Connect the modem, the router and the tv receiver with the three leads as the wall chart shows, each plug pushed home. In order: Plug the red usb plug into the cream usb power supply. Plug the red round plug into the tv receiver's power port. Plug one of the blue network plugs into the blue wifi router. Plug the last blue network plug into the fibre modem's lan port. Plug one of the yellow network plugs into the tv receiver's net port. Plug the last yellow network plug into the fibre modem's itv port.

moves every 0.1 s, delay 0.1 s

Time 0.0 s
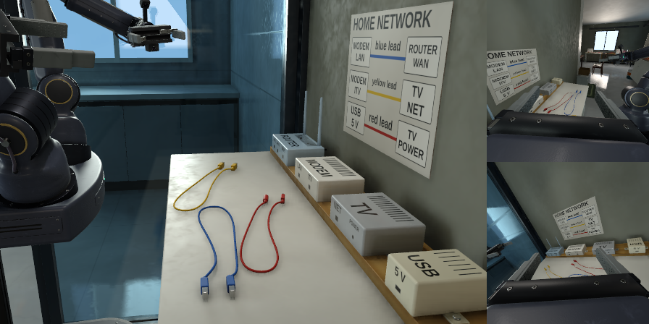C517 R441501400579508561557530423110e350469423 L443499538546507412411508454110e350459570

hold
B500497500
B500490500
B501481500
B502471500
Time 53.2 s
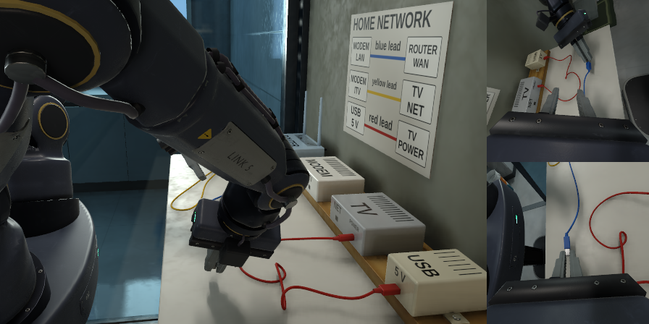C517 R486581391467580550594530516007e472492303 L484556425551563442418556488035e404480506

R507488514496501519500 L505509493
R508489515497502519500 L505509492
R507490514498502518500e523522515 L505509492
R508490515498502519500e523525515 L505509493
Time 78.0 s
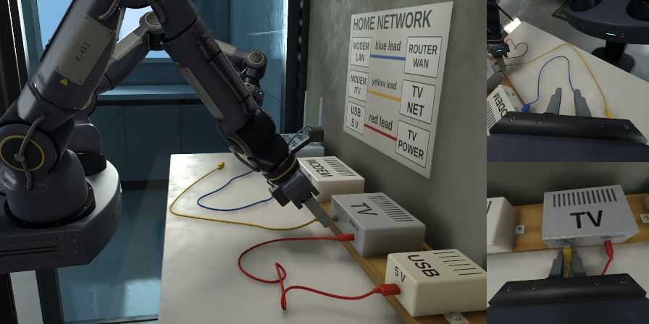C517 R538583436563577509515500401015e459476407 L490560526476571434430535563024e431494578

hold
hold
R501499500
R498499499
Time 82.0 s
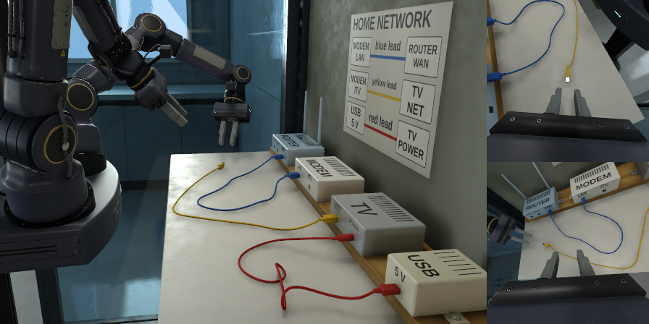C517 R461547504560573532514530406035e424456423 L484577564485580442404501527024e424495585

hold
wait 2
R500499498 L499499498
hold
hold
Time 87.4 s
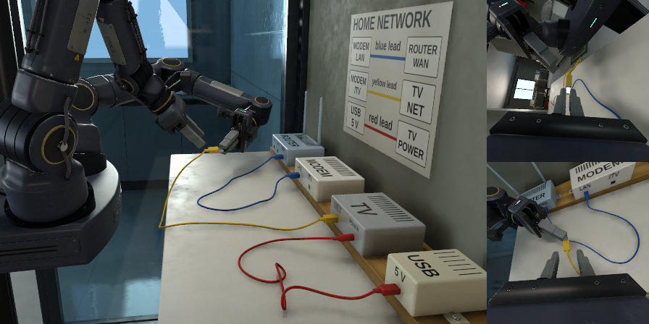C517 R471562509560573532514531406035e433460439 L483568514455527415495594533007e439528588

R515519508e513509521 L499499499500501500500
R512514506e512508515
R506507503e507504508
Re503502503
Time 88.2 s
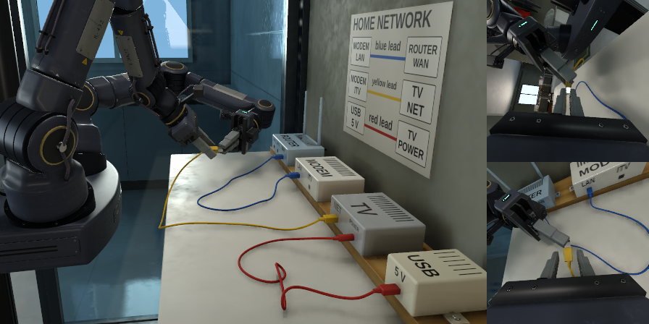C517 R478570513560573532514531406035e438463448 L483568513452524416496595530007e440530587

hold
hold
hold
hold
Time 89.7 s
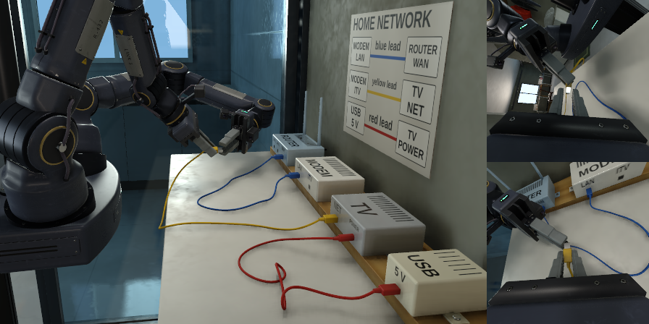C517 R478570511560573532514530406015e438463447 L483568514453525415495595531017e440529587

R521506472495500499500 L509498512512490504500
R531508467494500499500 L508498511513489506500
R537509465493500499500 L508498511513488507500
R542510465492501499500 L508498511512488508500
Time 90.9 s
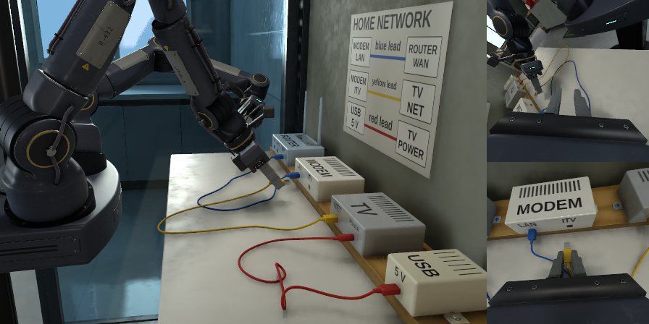C517 R520581480563577512515503401015e453470443 L494565529478551417445564554024e433510587

R517505499499500500500
R509502500
R503500500
hold
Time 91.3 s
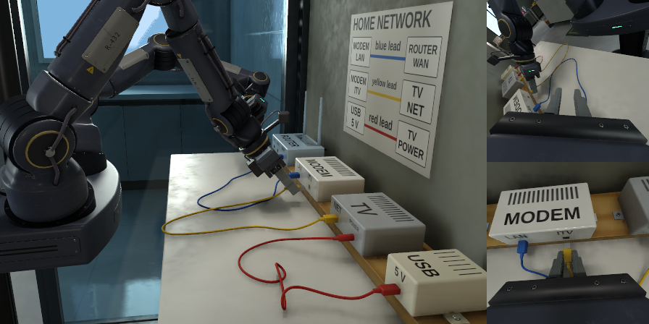C517 R527584480563577510515500401015e457473445 L495565531479552417438558552024e433509587

hold
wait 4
R501499500
R504499501
R506499501
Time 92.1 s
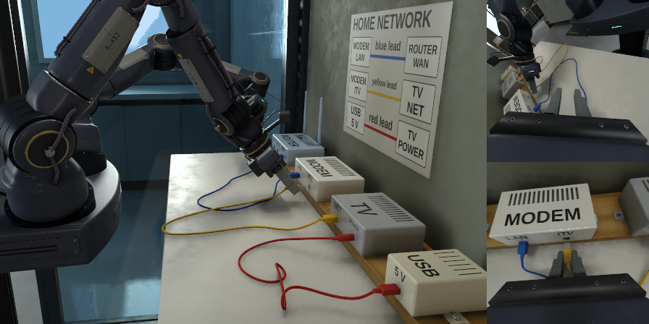C517 R528584480563577510515500401015e457473446 L495565531479552417438558552024e433509587

R506499500
R507499500
R508500500
R510500501
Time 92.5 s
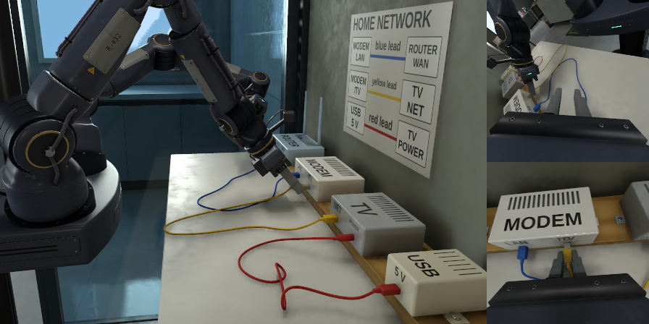C517 R530584480563577510515500401015e458474447 L495565531479552417438558552024e433509587

R510500501
R508500501
hold
R500500499
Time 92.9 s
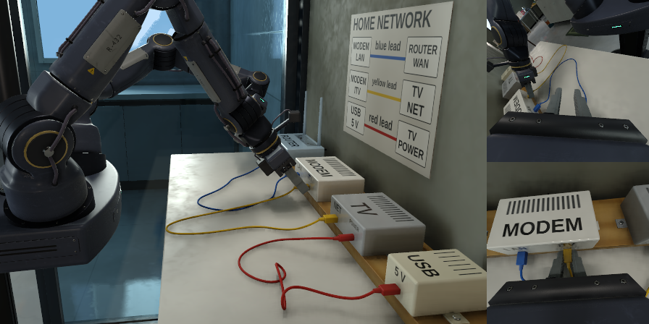C517 R533584481563577510515500401015e458475447 L495565531479552417438558552024e433509587

R497500499
hold
hold
R497500499
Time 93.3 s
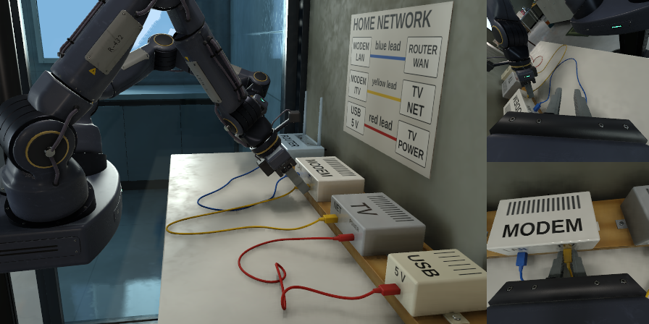C517 R533584481563577510515500401015e458475447 L495565531479552417438558552024e433509587

hold
R497500499500500500517
hold
R498500499
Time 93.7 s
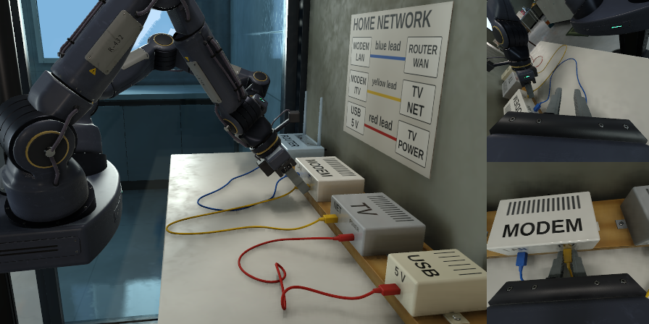C517 R533584481564576510515500401015e458475447 L495565531479552417438558552024e433509587

hold
hold
hold
R499498499500500500508
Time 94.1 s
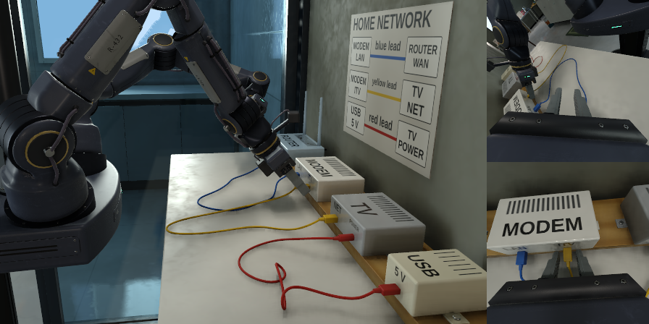C517 R533584481563577510515500401032e458475447 L495565531479552417438558552024e433509587

R494490499
R488481498
R482472497
R479468495
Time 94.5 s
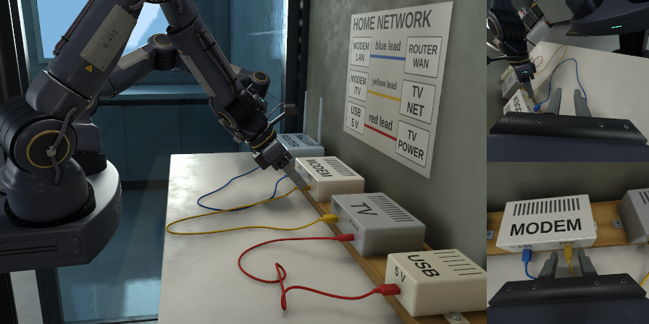C517 R530579480563577510515500401040e455472446 L495565531479552417438558552024e433509587

R476464495
R475465495
R476468496
R479473496
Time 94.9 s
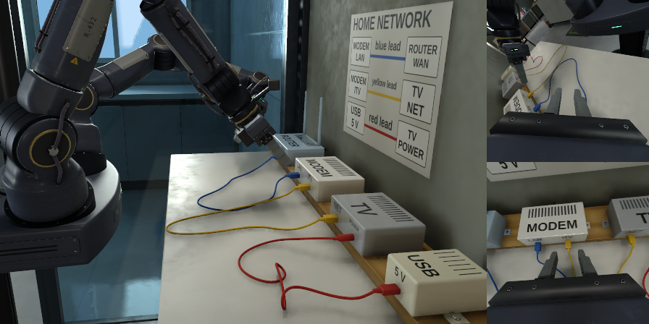C517 R520564479564577510515500401040e445464436 L495565531479552417438558552024e433509587

R483477497
R485482497
R491490499
R496496499
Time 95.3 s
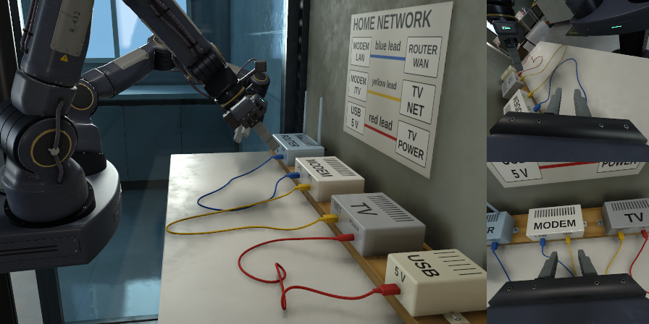C517 R514556478564577510515500401040e438460428 L495565531479552417438558552024e433509587

hold
hold
hold
hold
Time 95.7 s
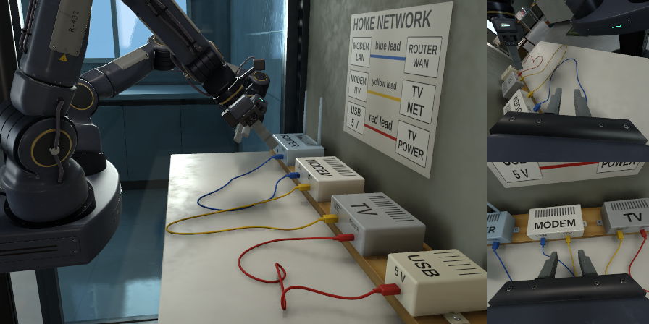C517 R513556478563577509515500401040e437460427 L495565531479552417438558552024e433509587

hold
hold
hold
hold
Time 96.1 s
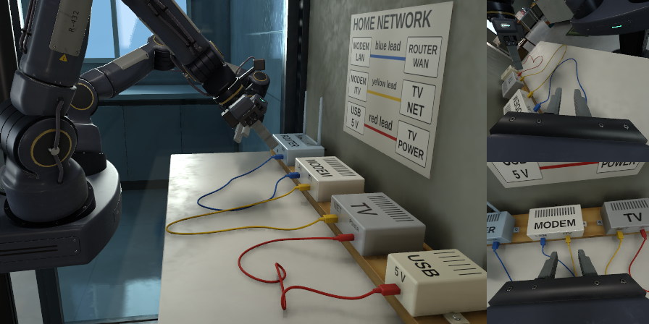C517 R513556478563577509515500401040e437460427 L495565531479552417438558552024e433509587

done
